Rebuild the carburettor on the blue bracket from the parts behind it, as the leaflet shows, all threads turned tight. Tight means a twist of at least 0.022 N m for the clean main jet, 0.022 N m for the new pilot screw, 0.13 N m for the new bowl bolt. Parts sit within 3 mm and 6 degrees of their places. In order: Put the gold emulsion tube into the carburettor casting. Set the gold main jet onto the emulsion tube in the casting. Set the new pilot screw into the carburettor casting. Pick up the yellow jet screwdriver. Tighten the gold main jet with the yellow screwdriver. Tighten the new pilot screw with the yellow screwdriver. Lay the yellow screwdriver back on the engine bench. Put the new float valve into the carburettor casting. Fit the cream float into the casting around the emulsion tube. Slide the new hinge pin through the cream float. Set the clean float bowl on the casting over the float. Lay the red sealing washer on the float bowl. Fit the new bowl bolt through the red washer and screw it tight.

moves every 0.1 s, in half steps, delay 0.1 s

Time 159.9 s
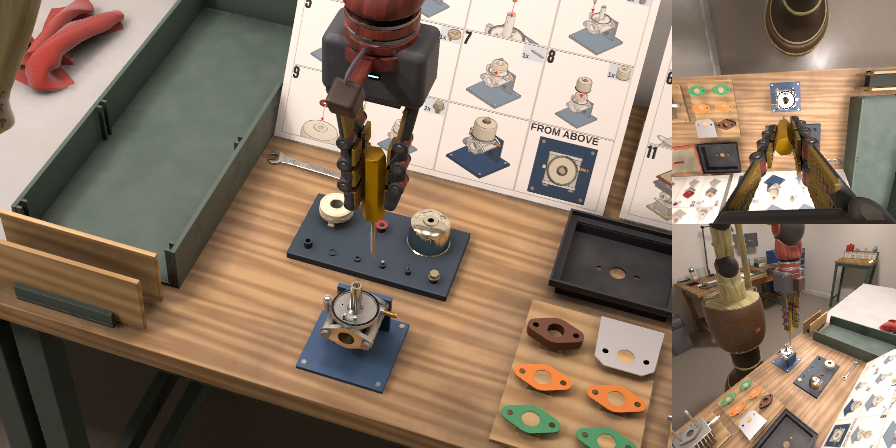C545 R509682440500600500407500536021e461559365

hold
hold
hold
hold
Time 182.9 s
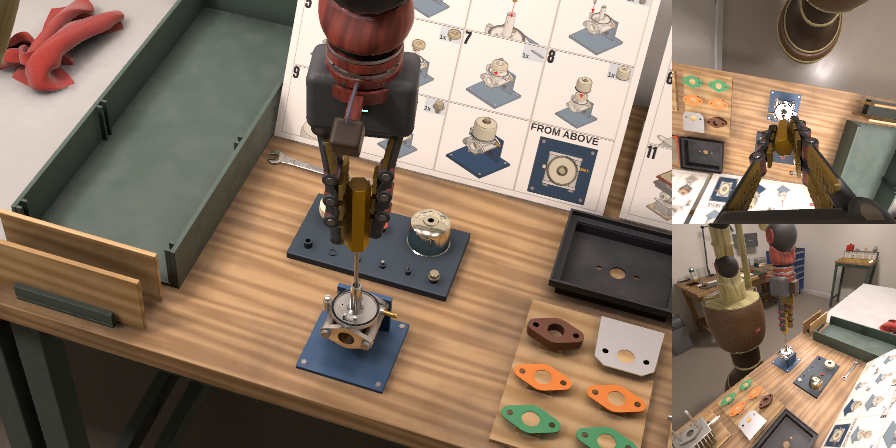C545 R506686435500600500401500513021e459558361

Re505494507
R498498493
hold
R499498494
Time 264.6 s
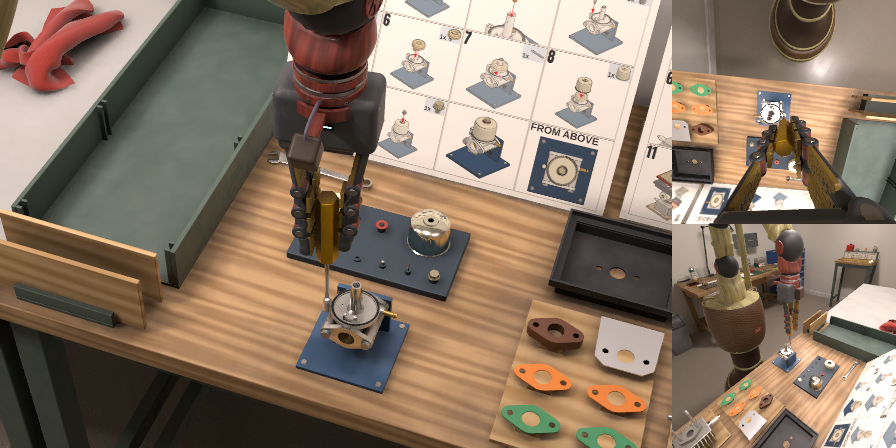C545 R499694437500600499402500522021e457561364

R500498497
hold
hold
R498498496500516500500
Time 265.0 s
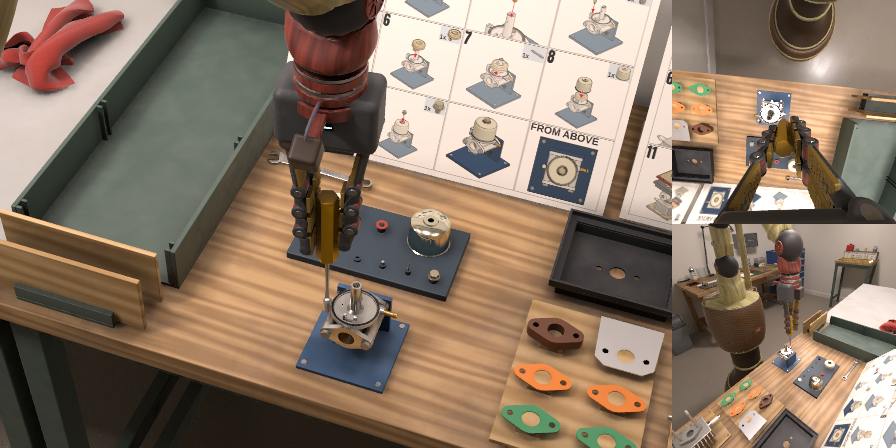C545 R499694437500600500402500522021e457561364

R500498497500532500500
R500498497500540500500
R500498497500540500500
R500498497501540498500
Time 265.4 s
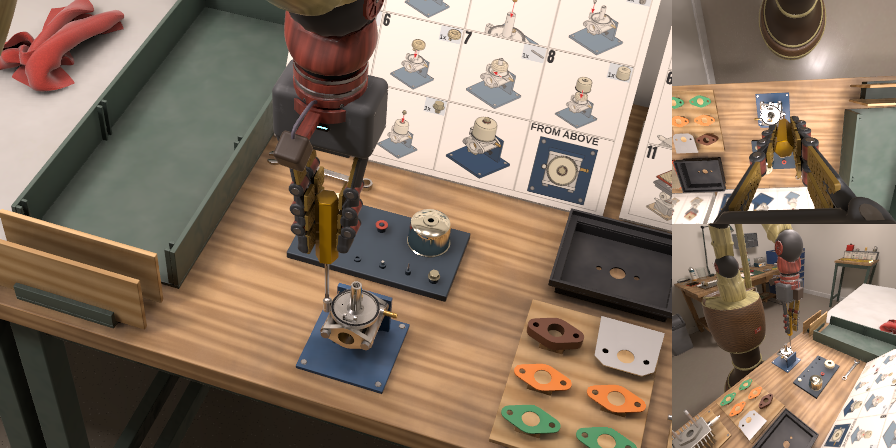C545 R499694437500600500408500538021e457561364

R498496499500492500500
hold
hold
hold
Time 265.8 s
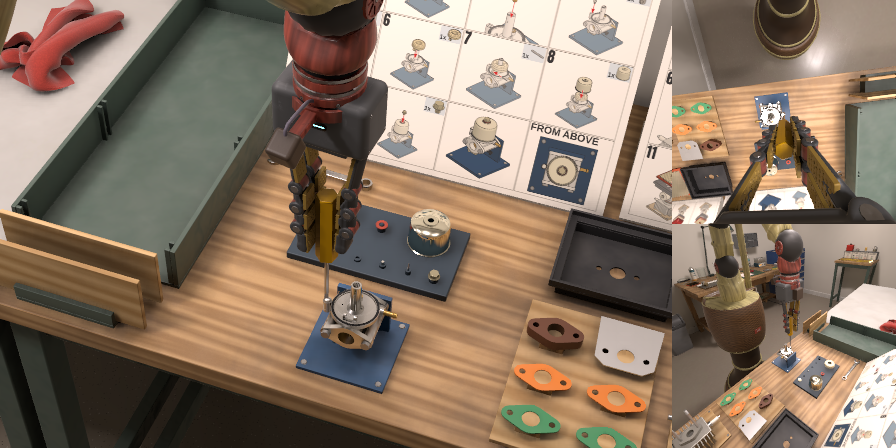C545 R499694437500600500409500542020e457561364

R500496497
R500496497500502500500
R500498497500506500500
R500500497500512500500
R500498497500514500500
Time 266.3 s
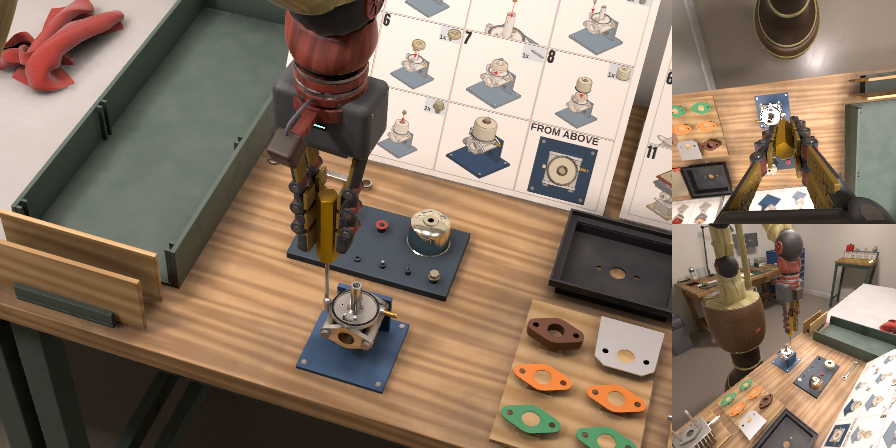C545 R499694437499600500410500543020e457561364

R500498497500514500500
R500498497500512500500
R500498497500512500500
R500498497500510500500
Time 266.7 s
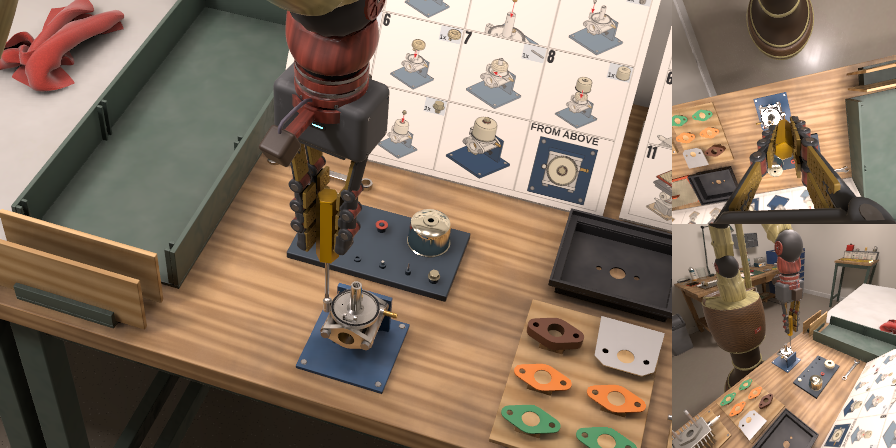C545 R499694437499600500414500551020e457561364

R500498497500510500500
R498496499500498500500
hold
hold
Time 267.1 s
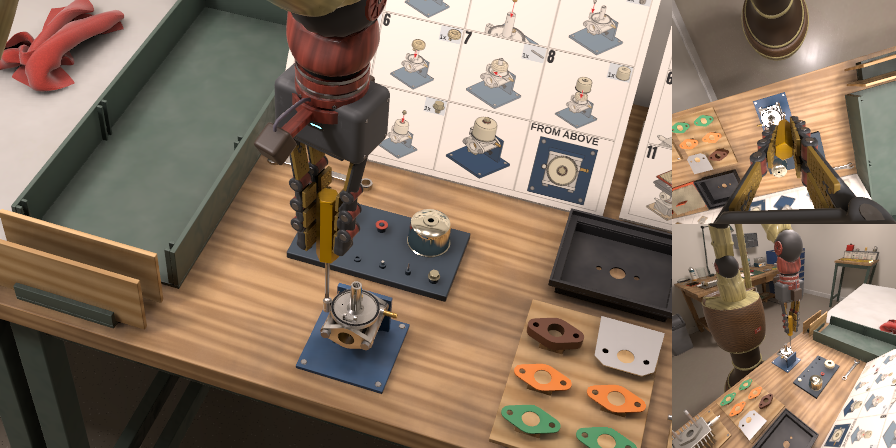C545 R499694437499600500417499555020e457561364

hold
hold
R500498497500502500500
hold
R500498497500502500500
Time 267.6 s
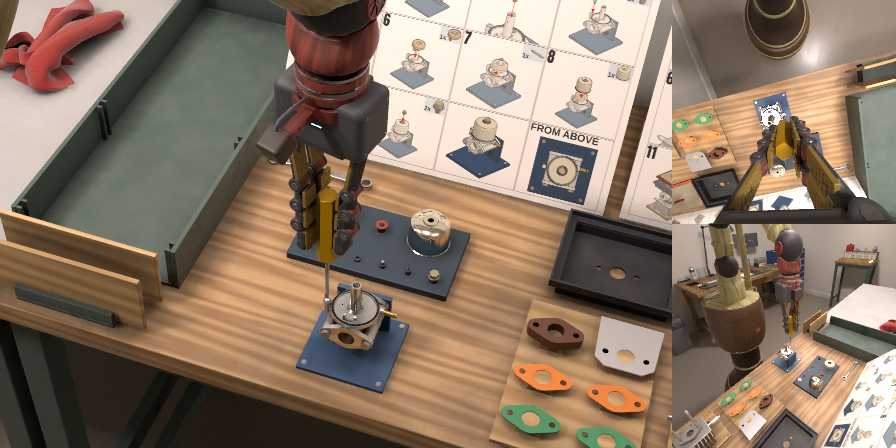C545 R499694437499600500416500554020e457561364

hold
hold
R500498497501506498500
R500498497501512498500
R500498497500516500500
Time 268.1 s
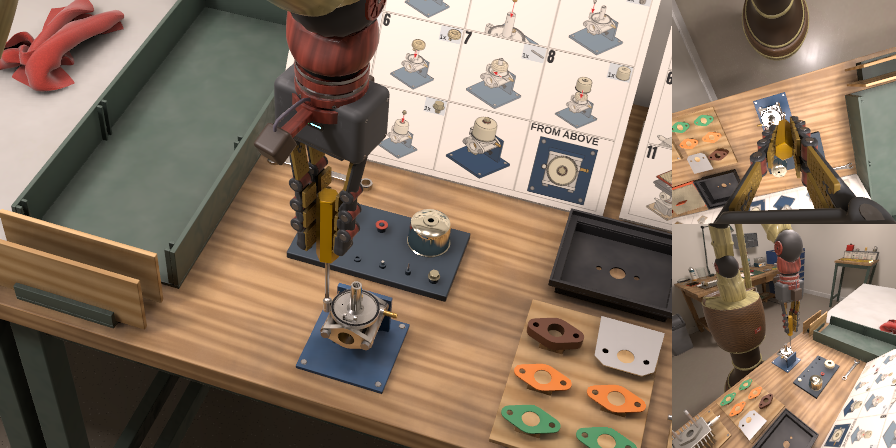C545 R499694437499600500418500557020e457561364

R498498499500514500500
R498498499500510500500
R498498499500506500500
R500498497502504501500
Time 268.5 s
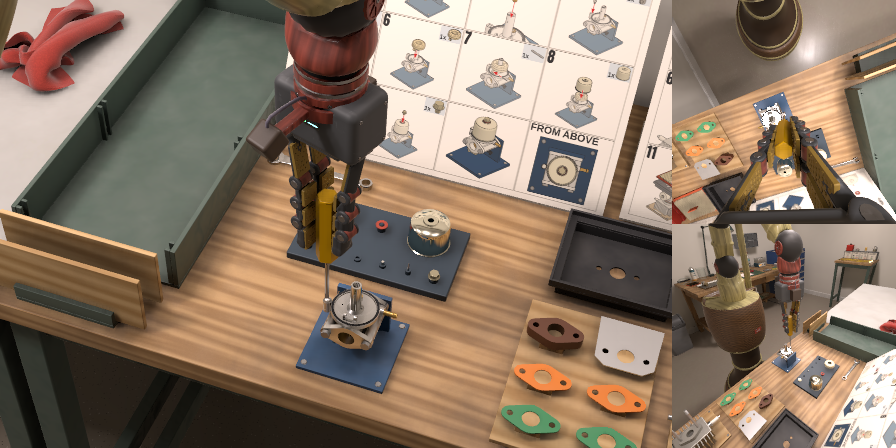C545 R499694437500600500423500564019e457561364

R500498497502504501500
R500498497500504500500
R498498499500504500490
R498496499500498500500
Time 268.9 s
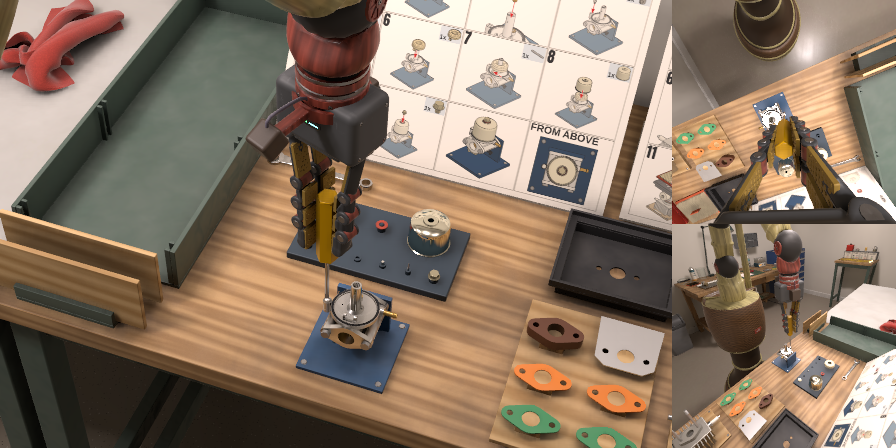C545 R499694437499600500425499566019e457561364

hold
hold
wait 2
R500498497500502500500
R500498497500504500500
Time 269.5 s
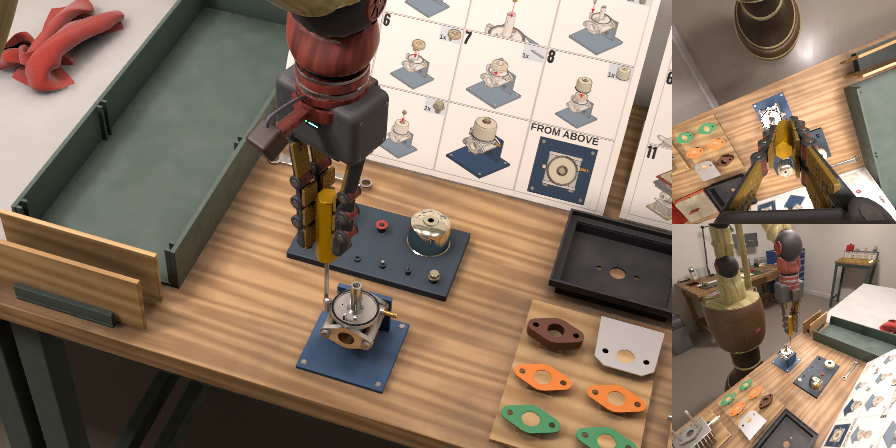C545 R499694437499600500424499565018e457561364

R500498497500504500500
hold
hold
R500498497500506500500
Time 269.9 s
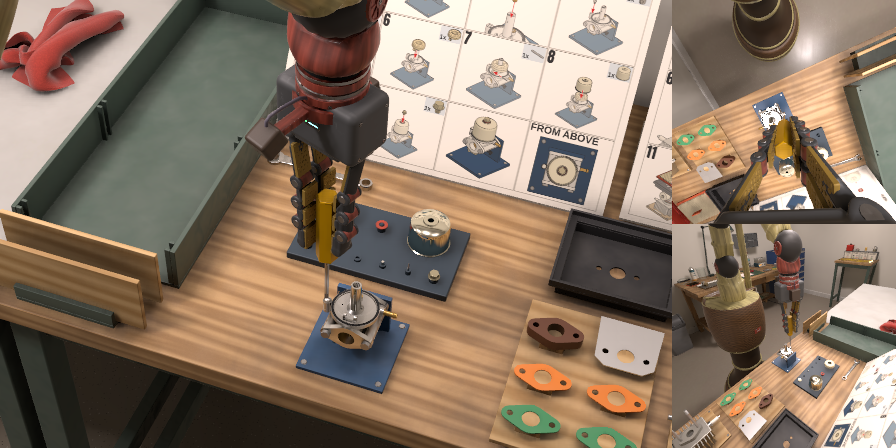C545 R499694437499600500425499566018e457561364

R500498497500512500500
R500498497500516500500
R500496497500496500500
hold
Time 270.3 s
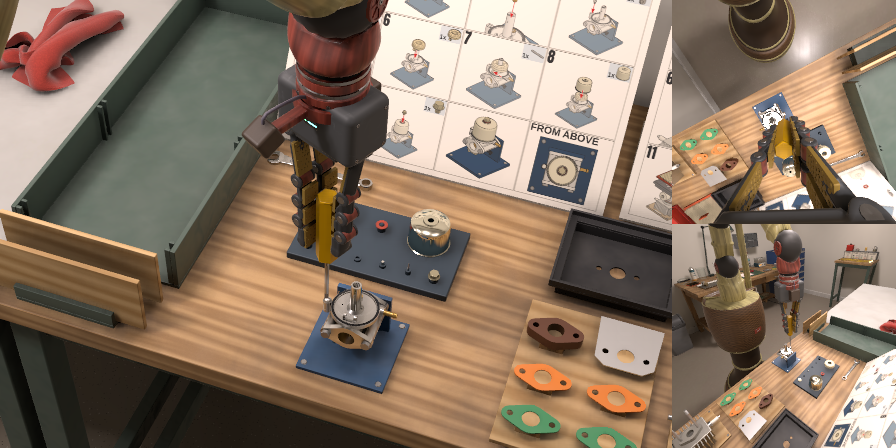C545 R499694437499600500429499571018e458561364

hold
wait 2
R498498499500502500500
R498498499500504500500
hold
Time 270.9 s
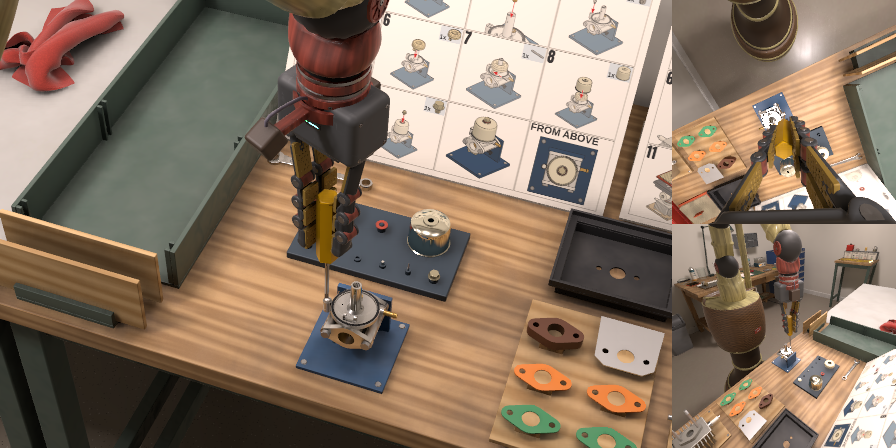C545 R499694437499600500427499568018e458561364

hold
R500498497500506500500
R500498497500512500500
R500498497500514500500
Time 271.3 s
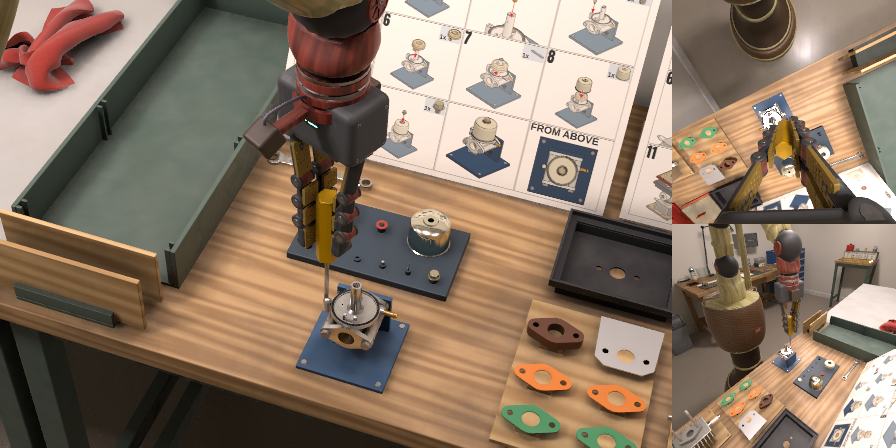C545 R499694437499600500428499570018e458561364

R500496497500498500500
hold
R500496497500498500500
hold
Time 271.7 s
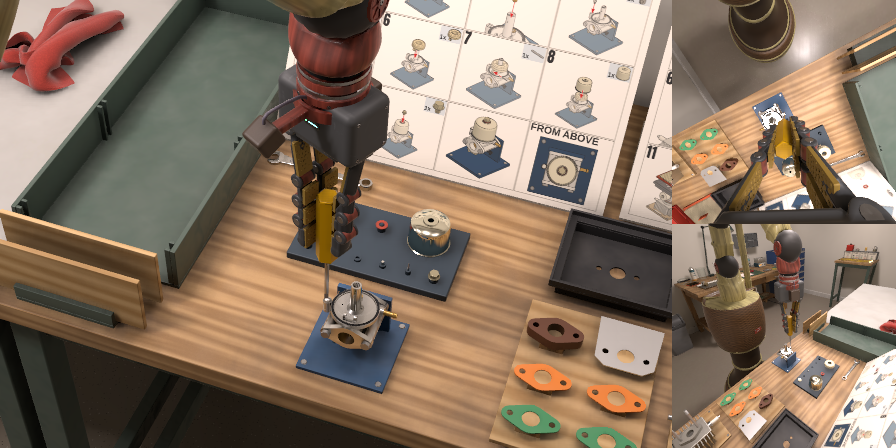C545 R499694437499600500429499571018e458561364

hold
R498498499500502500500
R498498499500504500500
hold
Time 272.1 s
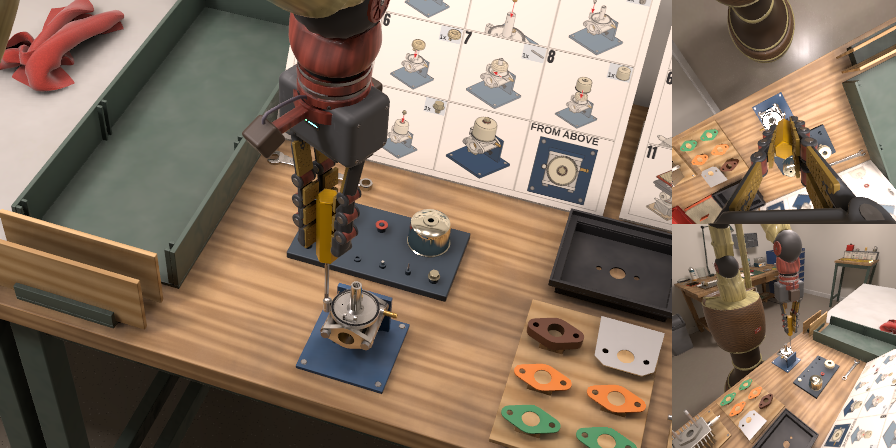C545 R499694437499600500430499572018e458561364

hold
R517484501504492495500
R539472506508482491500
R575472515514476486500
R597492520518476484500
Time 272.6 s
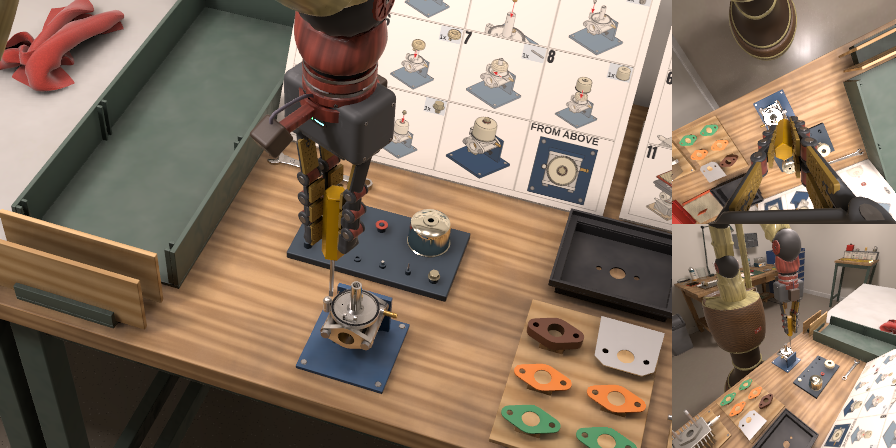C545 R502692438501600503426499568018e458561363

R609522524523476485500
R609542524523478485500
R603552522521478484500
R594550517521480484500
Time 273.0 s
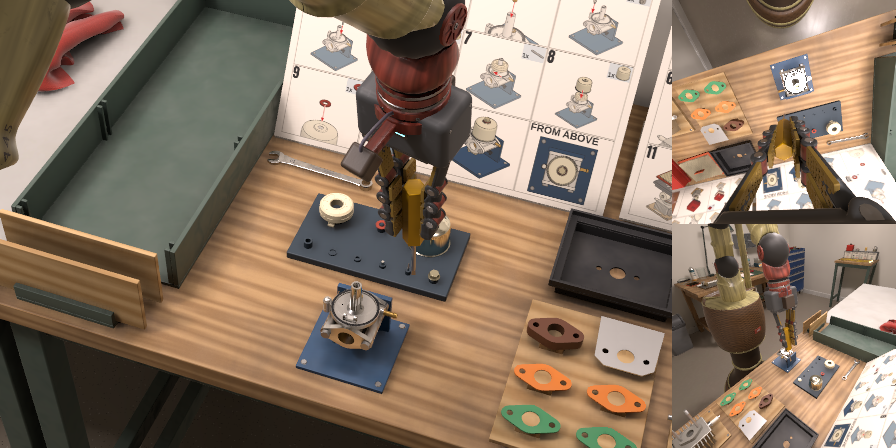C545 R523695443509598517416498554018e466564364

R574546514517484485500
R548544508513490490500
R522542505508494494500
R506538499
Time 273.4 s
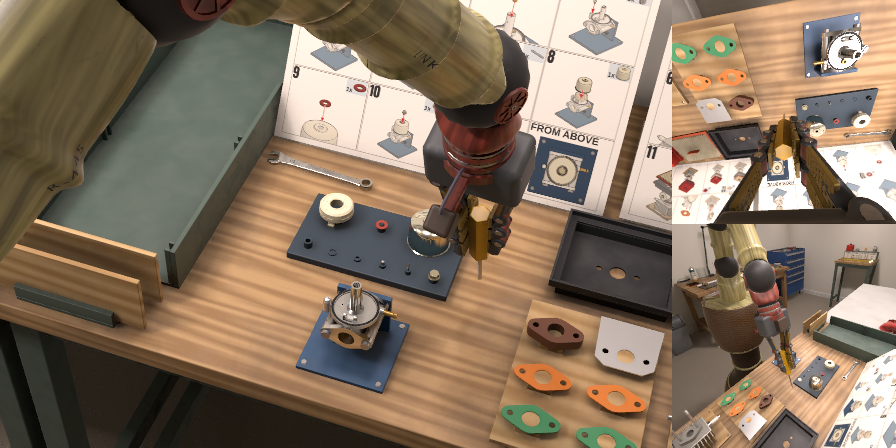C545 R539706447514595529410499544018e475571367

R498522499
hold
hold
hold
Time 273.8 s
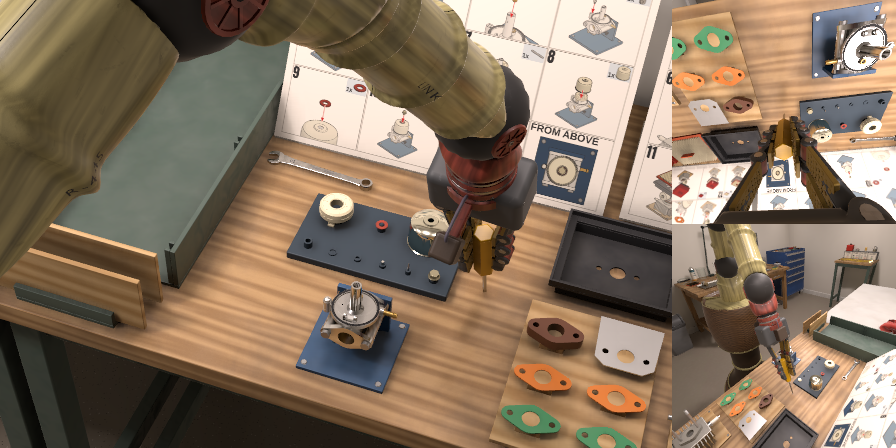C545 R540711447515594531410500543018e477574369

hold
R498496499500500500509
hold
hold
hold
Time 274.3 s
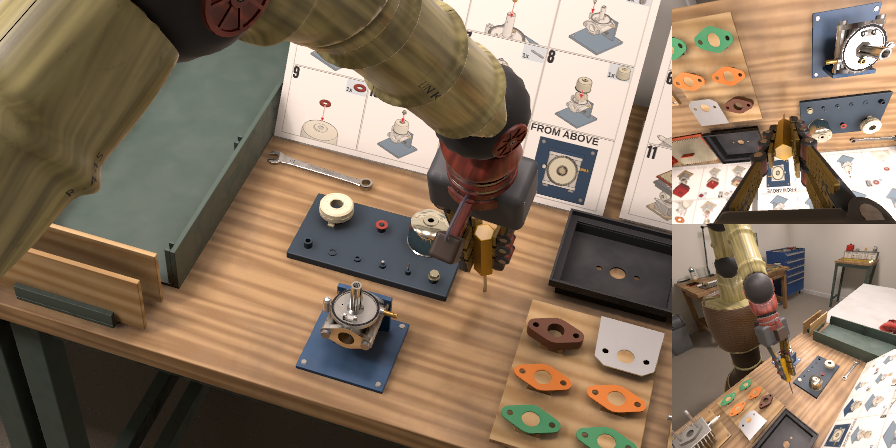C545 R540711447515594531410500543018e477574369

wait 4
R496496499
hold
hold
R498496499
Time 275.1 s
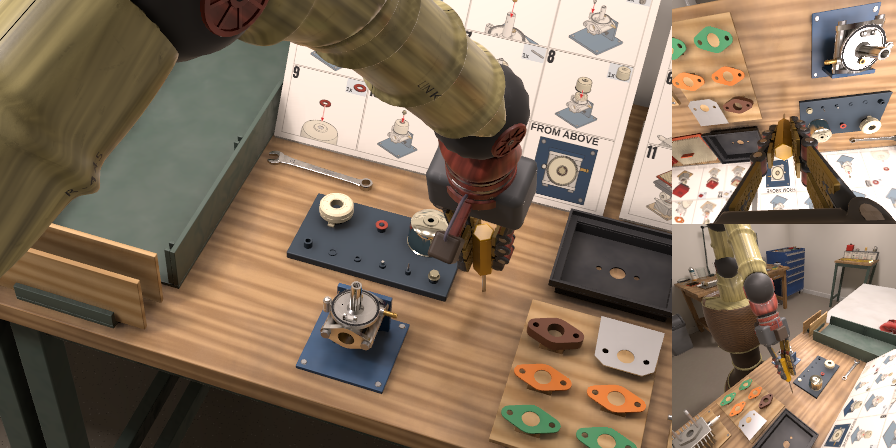C545 R540711447515594531410500543019e477574369

hold
R497498495
R490508481
R482522465
R477532455
R477538458500500500507
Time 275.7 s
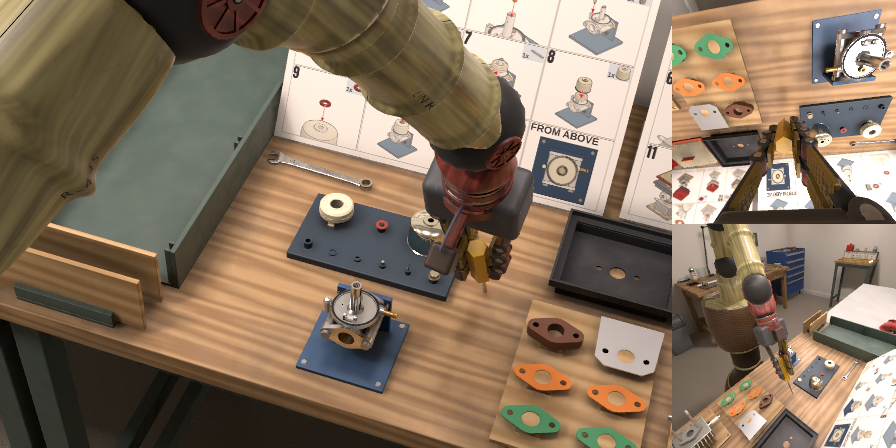C545 R538713444515594531410500543020e477574368

R481544464
R481550469
R488548477
R491542485
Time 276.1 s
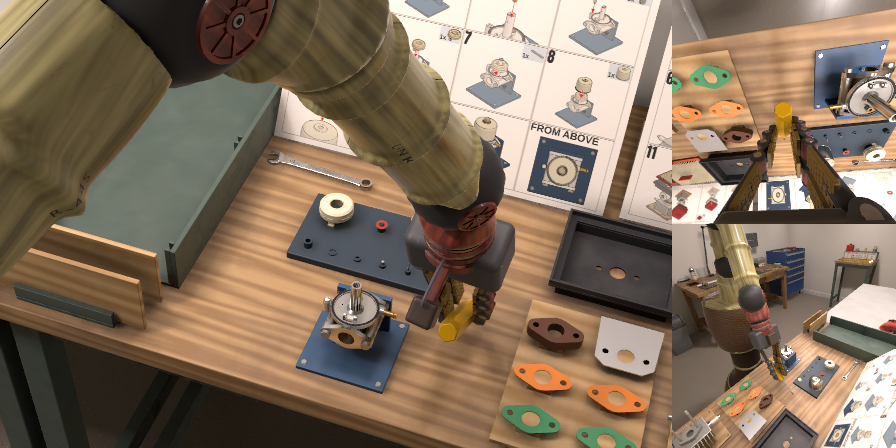C545 R535723436515594531410500543020e477577366

R495524491
hold
hold
R497500497
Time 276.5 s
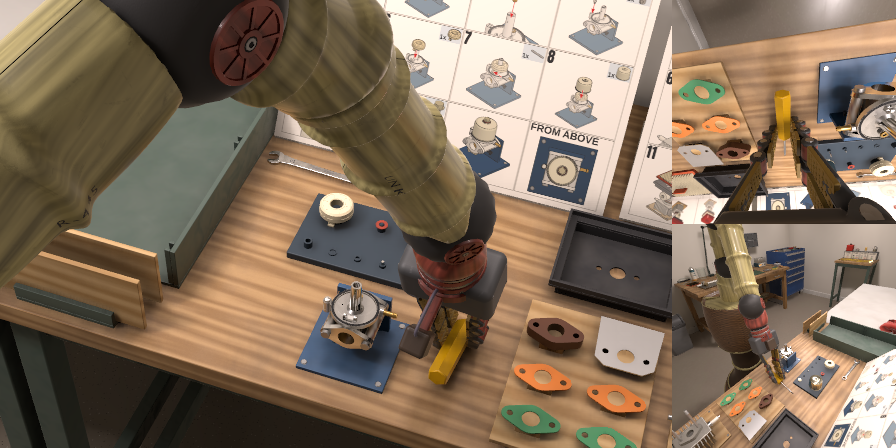C545 R534728434515594531410500543019e478580367

R497500497499500502510
hold
hold
hold
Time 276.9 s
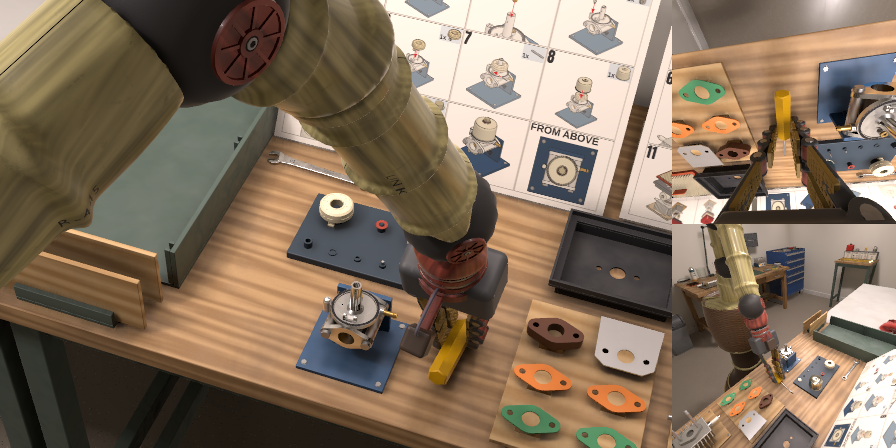C545 R534728434515594531410500543019e479580367

hold
hold
hold
hold
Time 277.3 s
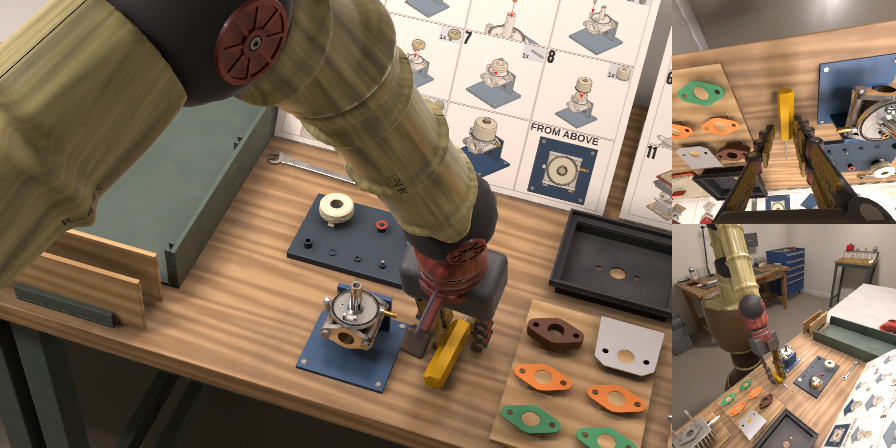C545 R534729434514594531410500543029e479580367

hold
hold
R494472492
R489452488498500499478
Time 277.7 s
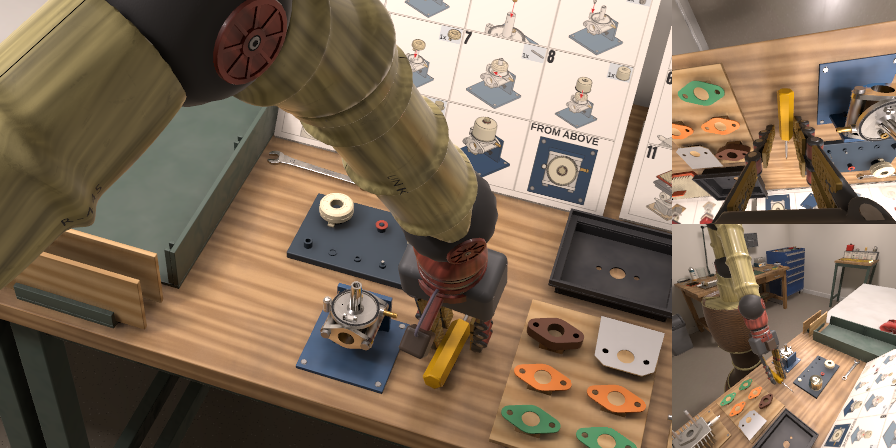C545 R534729434514594531410500543029e479580367

R485446496497498500500
R480464509493498502500
R481480523492498504500
R480492530491498505500
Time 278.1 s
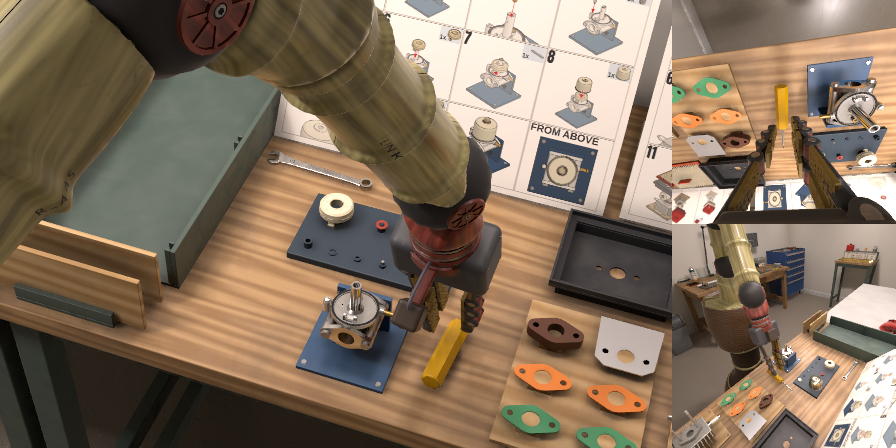C545 R531720434514595528410501543020e475574365

R477496538488496506500
R471496548485496506500
R461498567481494508500
R453502580477494509500
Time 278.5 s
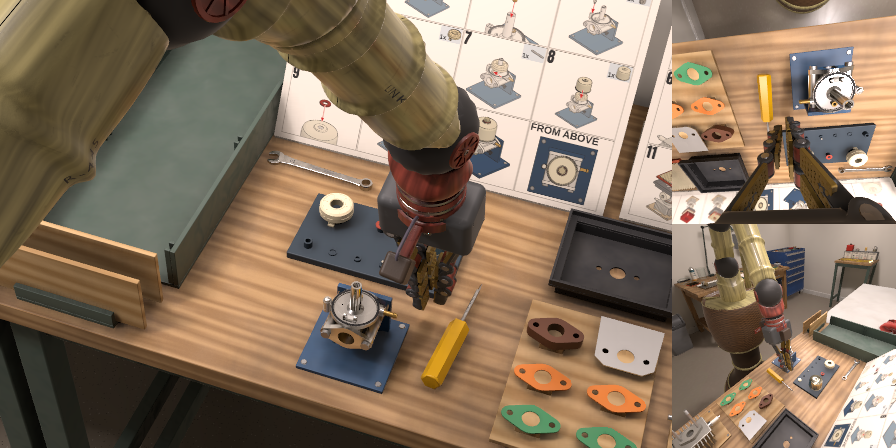C545 R526720443509598519408501540005e475575372

R451504586476494511500
R456506580477494509500
R467514556484496507500
R480520528493498505500
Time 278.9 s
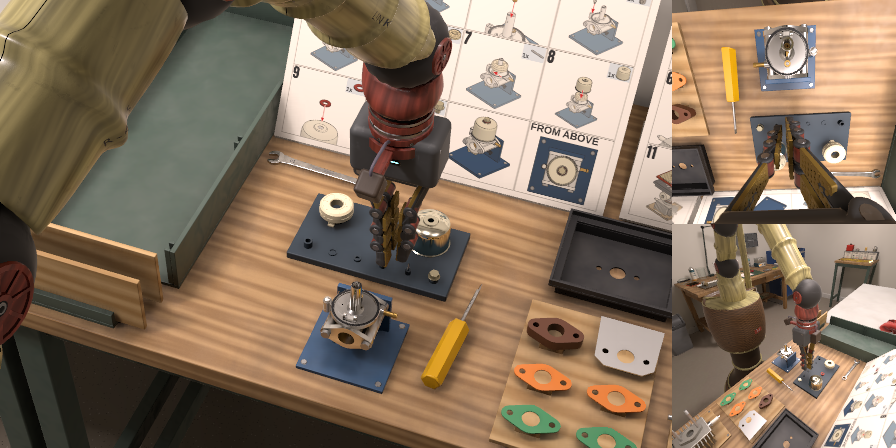C545 R517722460502600502407501536005e474583388

R492516506497498503500
hold
R498496499
hold
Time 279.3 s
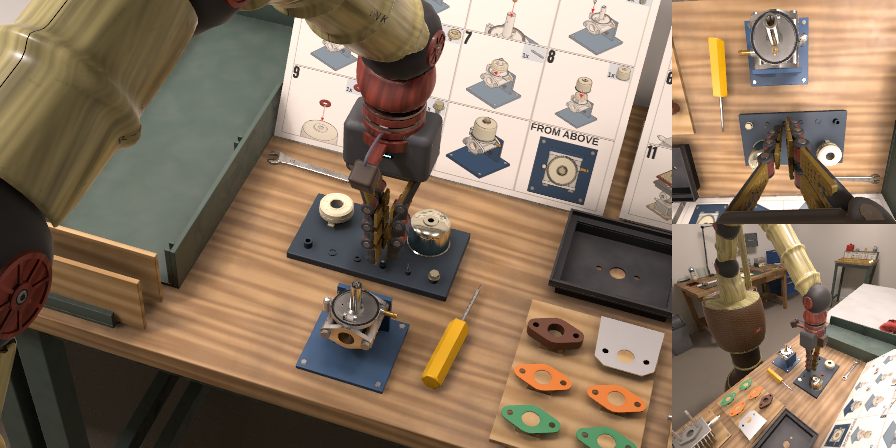C545 R515725462500600499406500535005e474588392

hold
hold
hold
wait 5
R498504499
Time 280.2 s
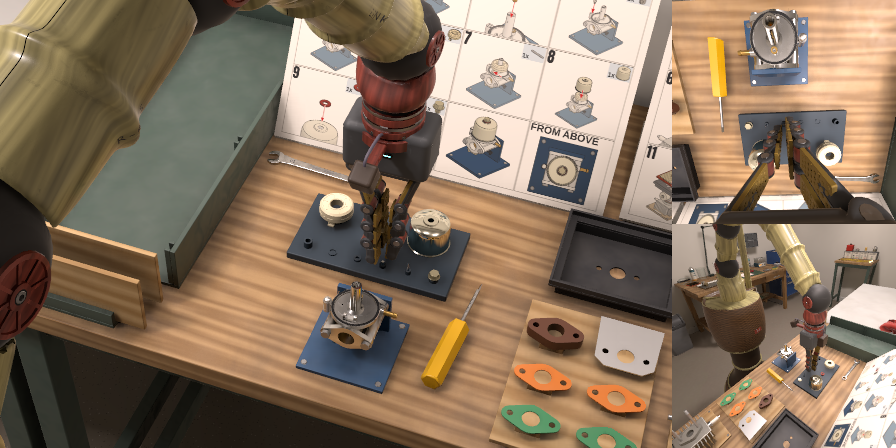C545 R515725463500600499406500535005e474588392

R498512499
R498516499
R500512500503500500500
R498506499
